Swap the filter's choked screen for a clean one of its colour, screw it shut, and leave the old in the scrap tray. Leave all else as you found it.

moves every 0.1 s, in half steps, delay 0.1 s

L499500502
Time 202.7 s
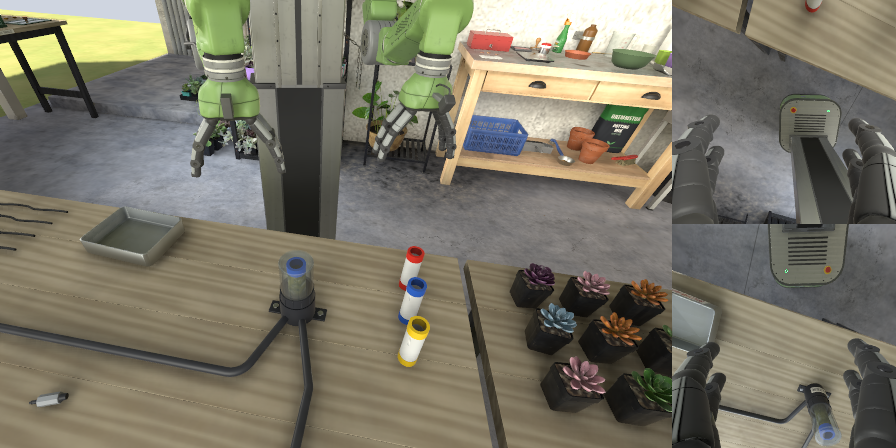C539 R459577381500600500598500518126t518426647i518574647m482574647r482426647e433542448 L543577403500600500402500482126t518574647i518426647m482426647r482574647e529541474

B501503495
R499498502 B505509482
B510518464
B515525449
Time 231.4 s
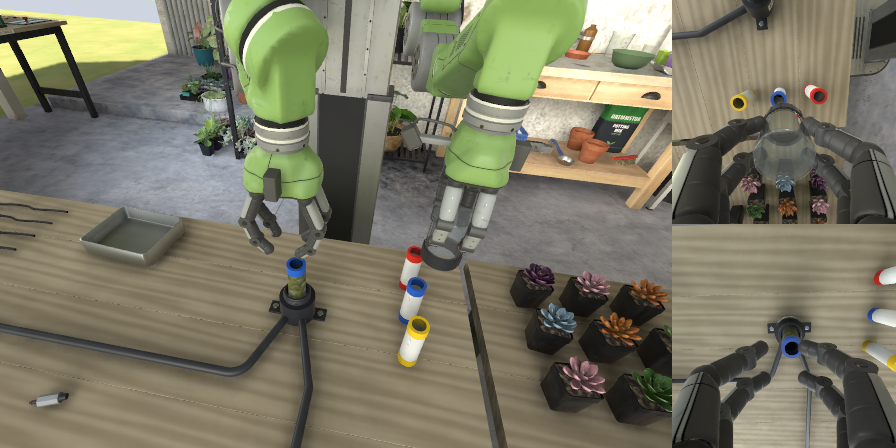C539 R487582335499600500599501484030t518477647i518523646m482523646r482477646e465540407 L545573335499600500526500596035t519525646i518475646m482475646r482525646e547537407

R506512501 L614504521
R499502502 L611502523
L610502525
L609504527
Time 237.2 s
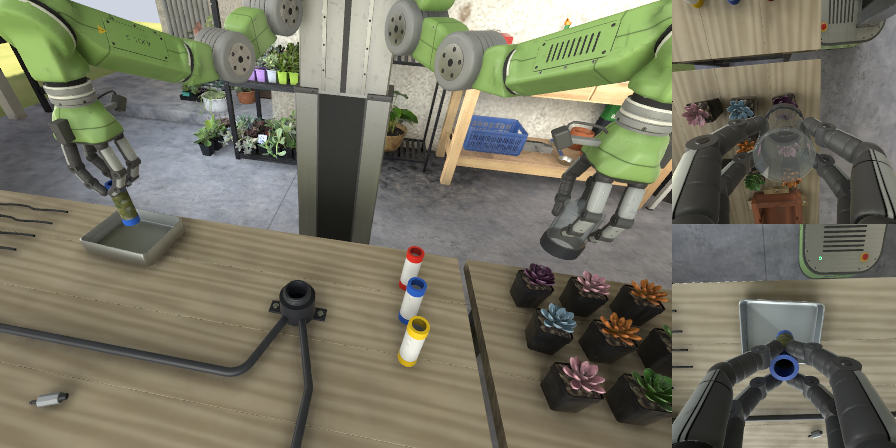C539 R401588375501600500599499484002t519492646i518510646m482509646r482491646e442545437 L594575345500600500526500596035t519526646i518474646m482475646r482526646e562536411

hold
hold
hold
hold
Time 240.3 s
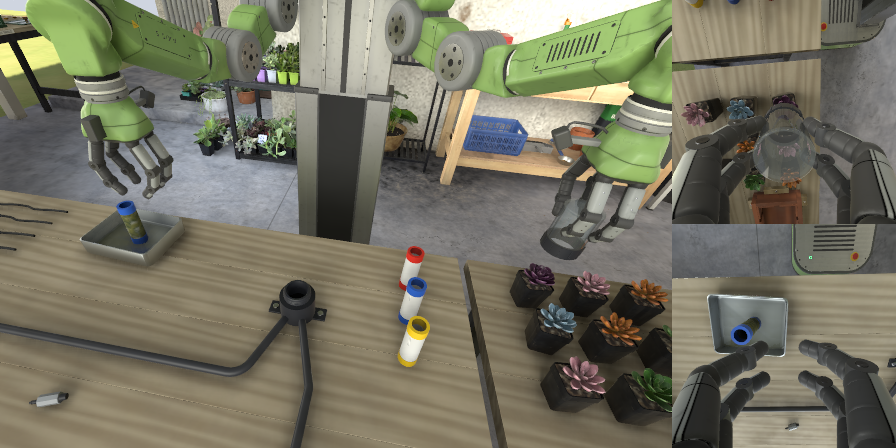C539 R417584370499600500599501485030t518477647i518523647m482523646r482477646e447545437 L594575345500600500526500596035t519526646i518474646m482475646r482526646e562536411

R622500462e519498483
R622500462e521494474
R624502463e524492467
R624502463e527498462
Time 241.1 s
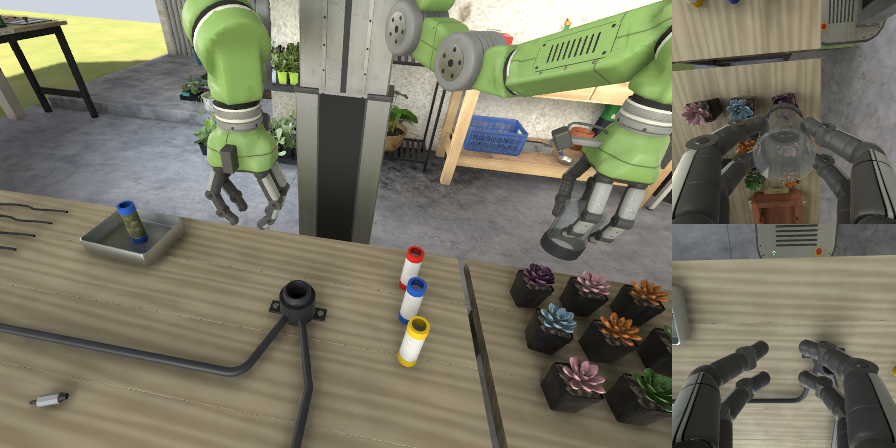C539 R472584352499600501599501485030t518477647i518523647m482523646r482477646e458544425 L594575345500600500526500596035t519526646i518474646m482475646r482526646e561536411

R621500464
R621498464
R620500466
R620500466
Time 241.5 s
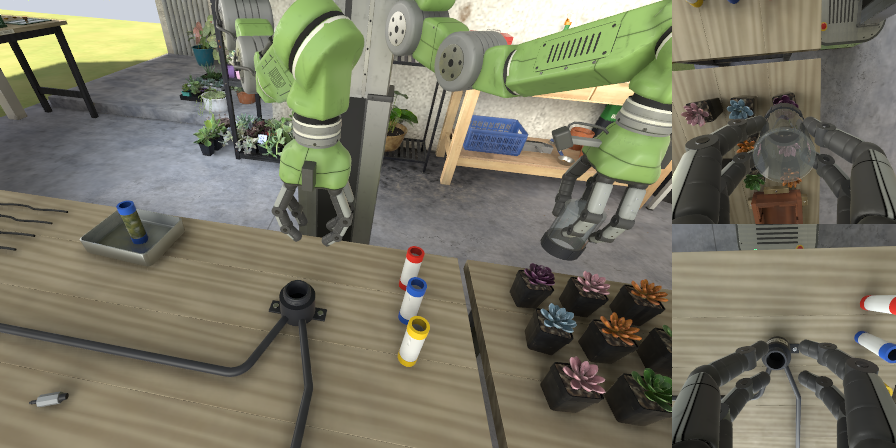C539 R495584346499600501599501485030t518477647i518523647m482523646r482477646e469543413 L594575345500600500526500596035t519526646i518474646m482475646r482526646e561536411

R620500466
R618500465
R605510470
R584522476
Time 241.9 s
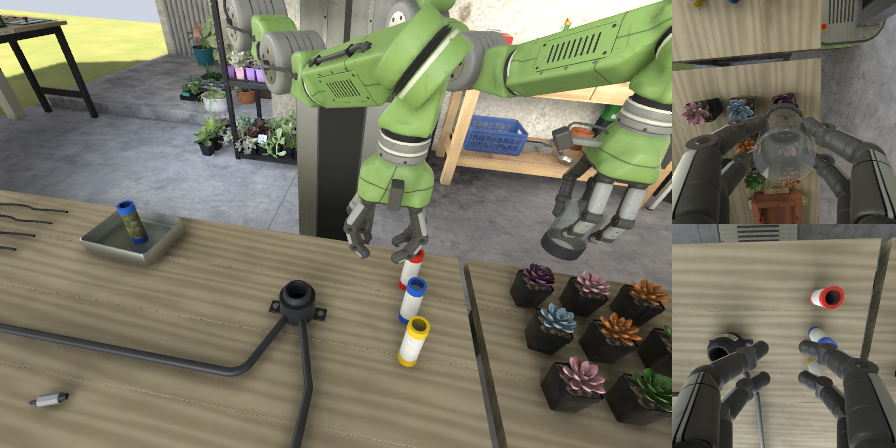C539 R524585338499600501599501485030t518477647i518523647m482523646r482477646e484538401 L594575345500600500526500596035t519526646i518474646m482475646r482526646e561536411

R552534485
R523538493
R505528498
hold
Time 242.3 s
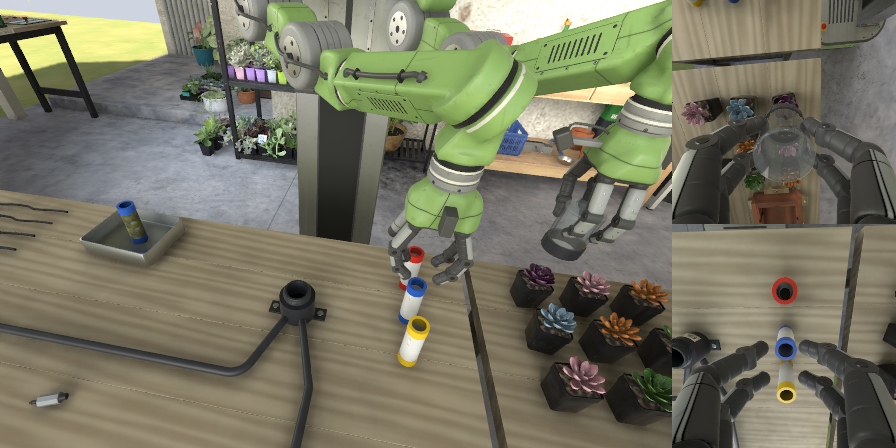C539 R536591334499600501599501485030t518477647i518523647m482523646r482477646e492534396 L595576345500600500526500596035t519526646i518474646m482475646r482526646e561536411

hold
hold
hold
hold
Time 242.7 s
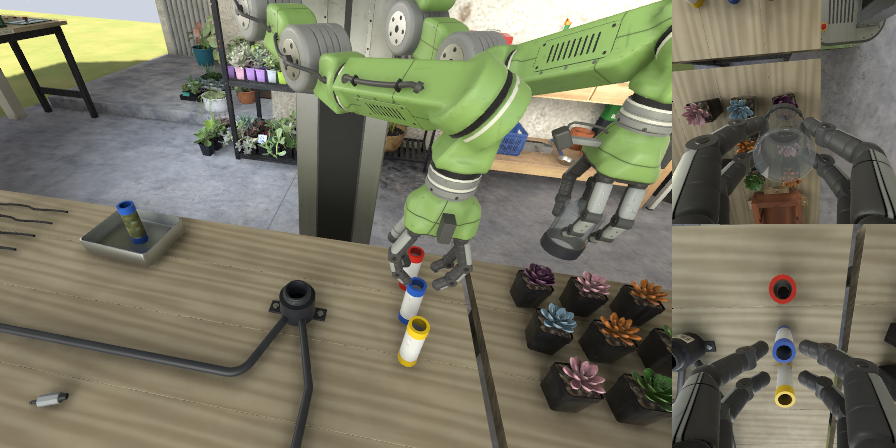C539 R537593334500600500599500485030t518477647i518523647m482523646r482477646e492535396 L594575345500600500526500596035t519526646i518474646m482475646r482526646e561536411

R498514504t500506500i500495500m500496500r500504500e501512498
R498532504
R498540504t500506500i500495500m500496500r500504500
R499534502t500506500i500495500m500496500r500504500
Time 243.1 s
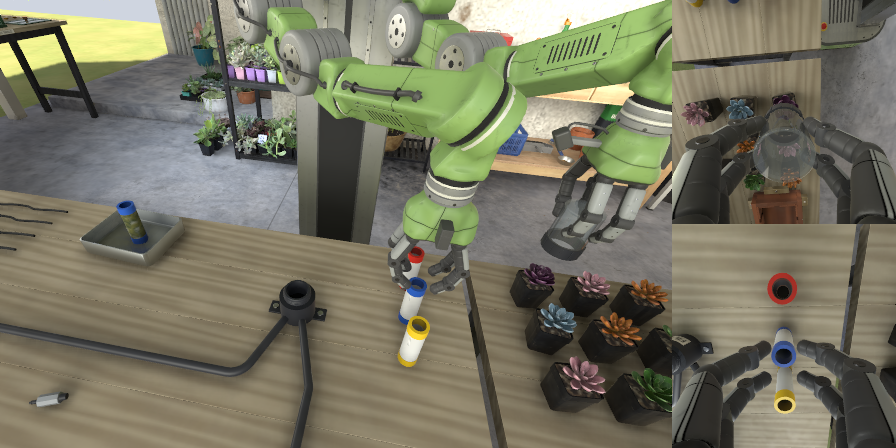C539 R537597334500600500599500485023t518481647i518520647m482521646r482479646e491537397 L594576345500600500526500596035t519526646i518474646m482475646r482526646e561536411

R498524504t500506500i500495500m500496500r500504500
Rt500506500i500495500m500496500r500504500
Rt500506500i500495500m500496500r500504500
Rt500506500i500495500m500496500r500504500
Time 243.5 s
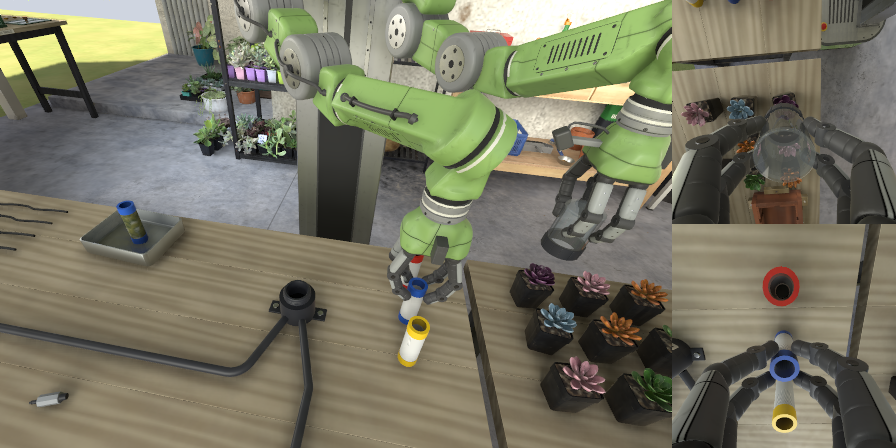C539 R537602334500600500599500485012t518487647i518515647m482517646r482483646e492538397 L594575345500600500526500596035t519526646i518474646m482475646r482526646e561536411

Rt500506500i500495500m500496500r500504500
Rt500500499i500495500m500501500r500504500
Rt500499499i500494500r500504500 Li500517494m500516495
Ri500494499r500505500
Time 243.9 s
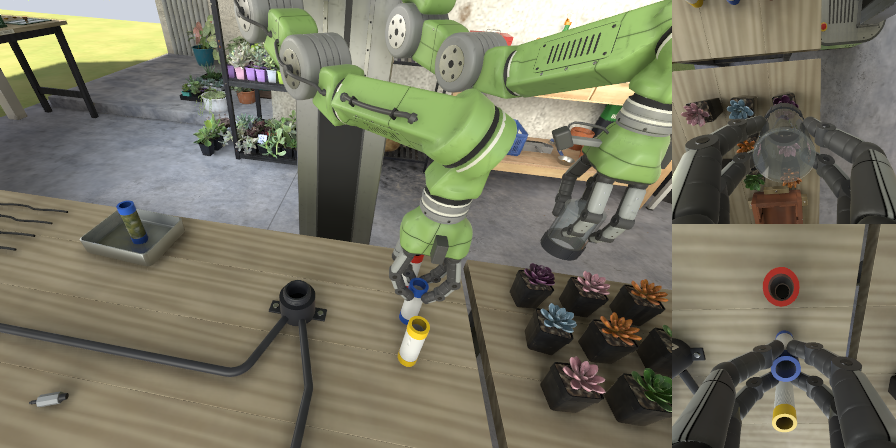C539 R537602334500600500599500485002t518493647i518511647m482514647r482487646e492538397 L594575345500600500526500596035t519526646i518474646m482475646r482526646e561536411

R496494503t500506499i500496498m500495499r500502499
R496478503t500508497i500494496m500491497r500506497
R497458501t500507498
R498436504i500494497
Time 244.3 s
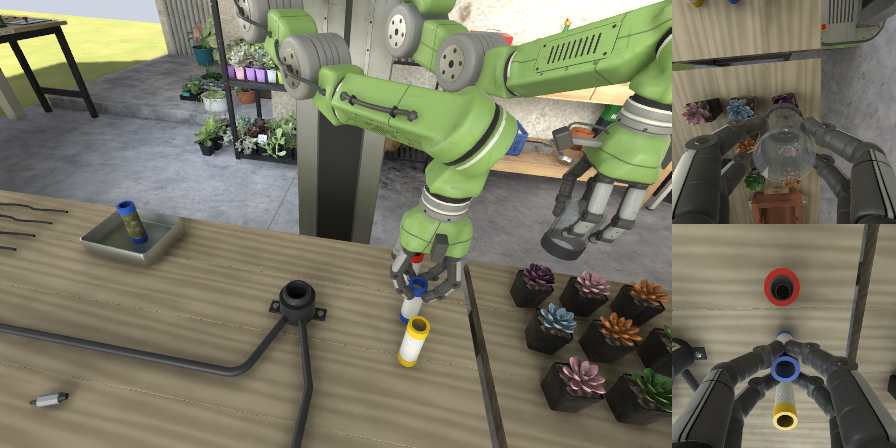C539 R537600334500600500599500485000t519494646i518508647m482513646r482489647e491538397 L594575345500600500526500596035t519526646i518474646m482475646r482526646e561536411

R494422504t500503499i500496498m500496499r500503499
R479428503
R459442503i500495498m500495498r500504498
R434466504i500494498m500494498r500505498
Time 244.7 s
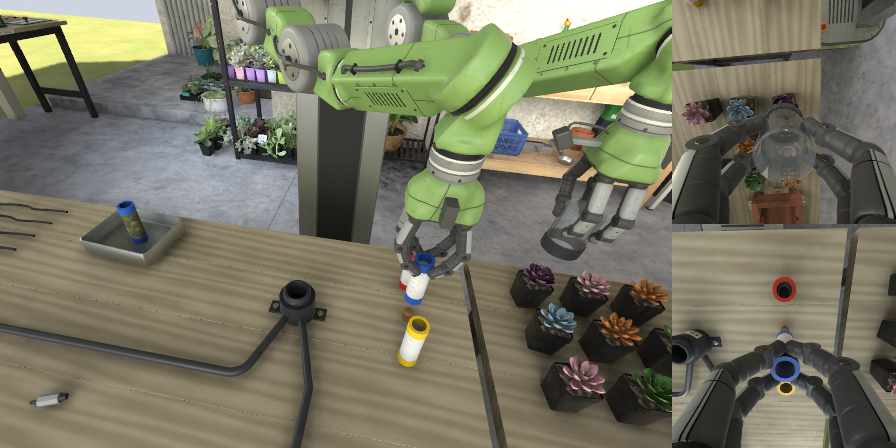C539 R535586333500600499599500485000t519495646i518509646m482513646r482489646e491535397 L594575345500600500526500596035t519526646i518474646m482475646r482526646e561536411

R414482504t499504499
R400496506t499504498
R395498506i500494497
R395500506
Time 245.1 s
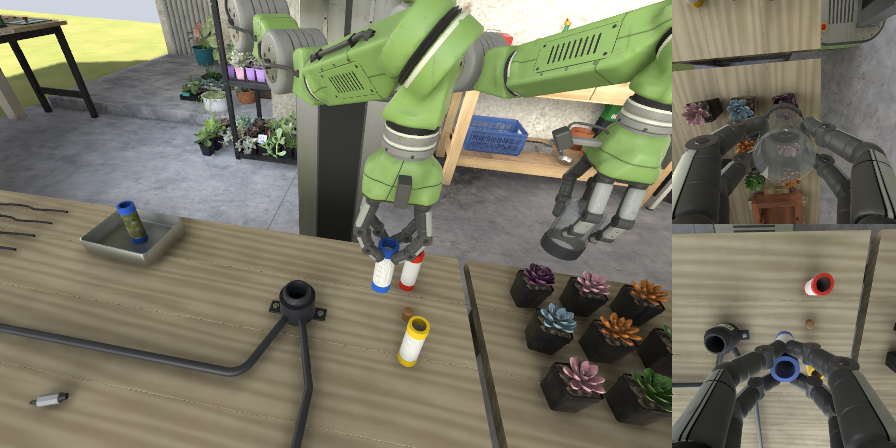C539 R519581334501600499599499485000t519495646i518508647m482513646r482489646e481538400 L594575345500600500526500596035t519526646i518474646m482475646r482526646e561536411

R398500505
R404502506
R412504505
R435514502
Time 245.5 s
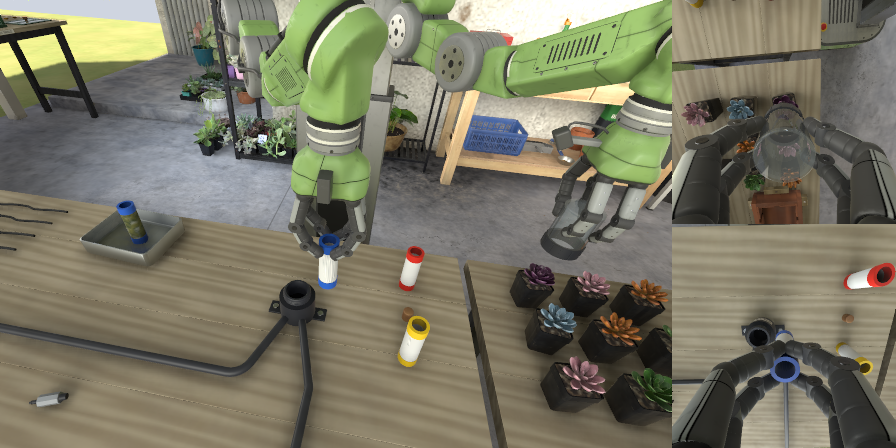C539 R498581335501600500599499485000t519495646i518508646m482513646r482489646e471541404 L594575345500600500526500596035t519526646i518474646m482475646r482526646e562536411

R459520503
R481514502t500503499i500496499m500496499r500504499
hold
hold
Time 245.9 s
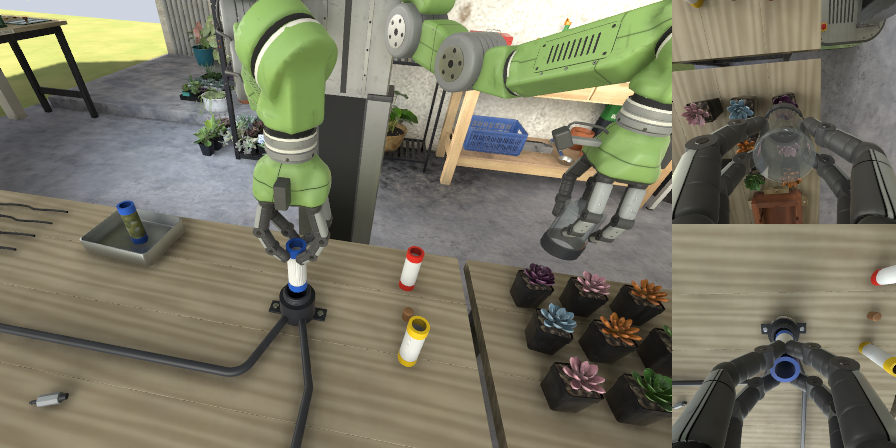C539 R489584335500600500599500485000t519495646i518508646m482513646r482489646e466544406 L594575345500600500526500596035t519526646i518474646m482475646r482526646e562536411

Ri500495498r500504498
R498500504
R496504503
R496510503e500500500
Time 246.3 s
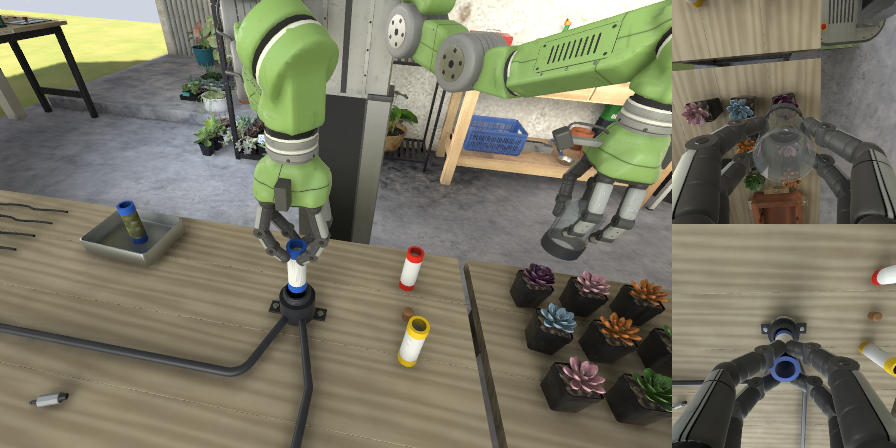C539 R489585335500600500599500485000t519495646i518509647m482513646r482489646e466544406 L595575345500600500526500596035t519526646i518474646m482475646r482526646e562536411

R499514502e500504500
R499518502e500508500
R498522504e499512502
R496526503
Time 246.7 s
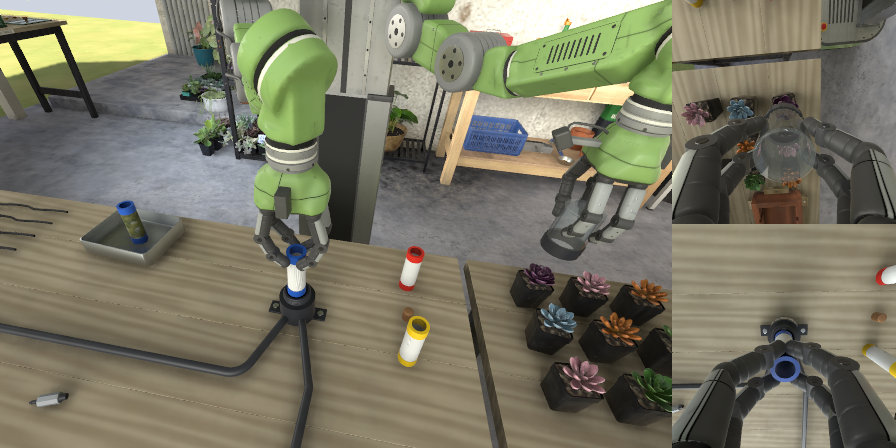C539 R489587335500600500599500485000t519495646i518509647m482513646r482489646e466545406 L594575345500600500526500596035t519526646i518474646m482475646r482526646e562536411

R498530504
R498528504
R498518504
hold
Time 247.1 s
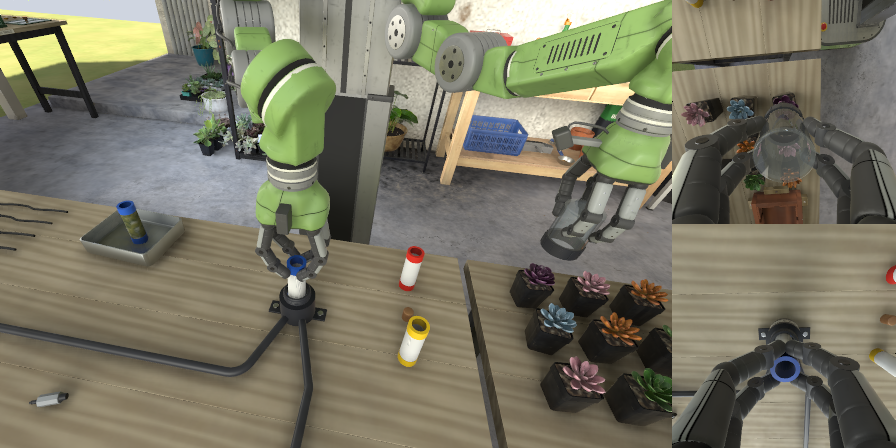C539 R489594335500600500599500485000t519495646i518509647m482513646r482489646e466548407 L594575345500600500526500596035t519526646i518474646m482475646r482526646e562536411

hold
Rt499502499i500496498r500503499 L479498497
Rt499486505i500511504m500511504r500489504e501498498 L458498491e487512498
Rt500458507i500542506m500539506r500460506 L432498485
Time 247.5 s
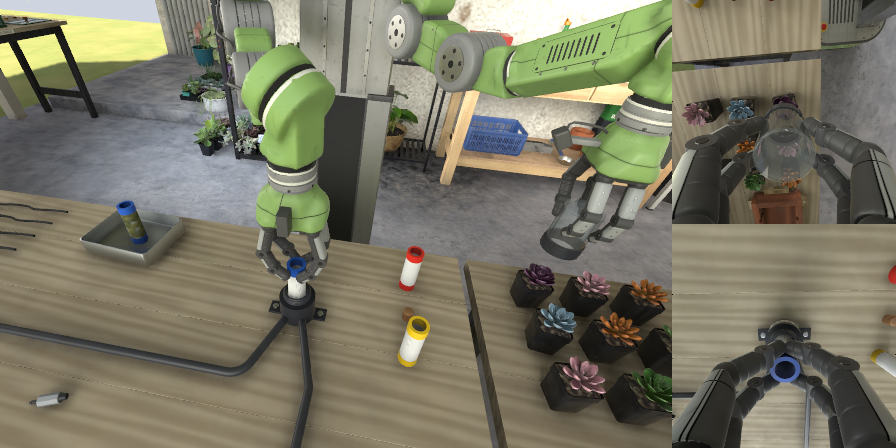C539 R489594335500600500599500485000t519495646i518508646m482513646r482489646e466548407 L593575345500600500526500597035t519526646i518474646m482475646r482526646e561536411

R498500504500498500500t500441502i500561501m500558500r500442501 L412496480
Rt500449496i500554496m500550496r500449496 L401496480t500488496i500519493m500518494r500479493
R498494504t500468493 L396498482t500486496i500522492m500521493r500477492
R498478504t500484495 L393498483t500484495i500524491m500523492r500474490
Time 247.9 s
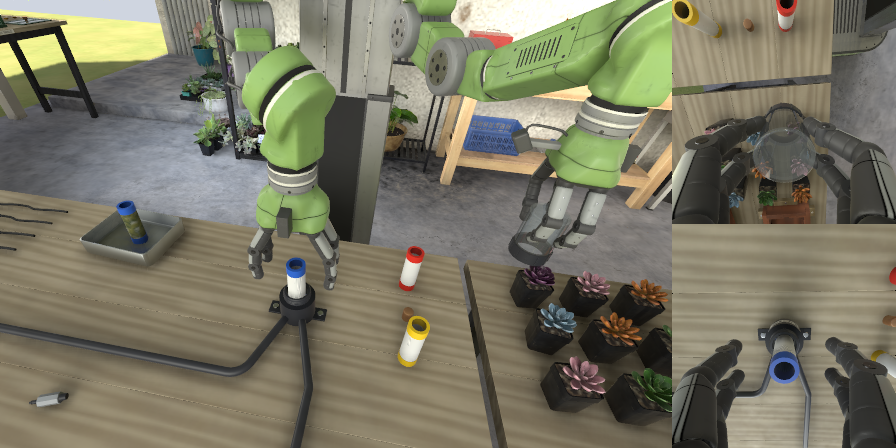C539 R489595335500600500599500486104t519440651i518560651m482562650r482438650e466548407 L576575341501600501526499596035t519526646i518475646m482475646r482526646e556539411

R496460503t500493498 L393498483499500502500i500526490m500524491r500473489
R492446503 L392498485r500473490
R482444505t500501500r500499500 L391498488t499485495i500525491m500523492r500474491
R458454509e496482498 L390498490e471496486
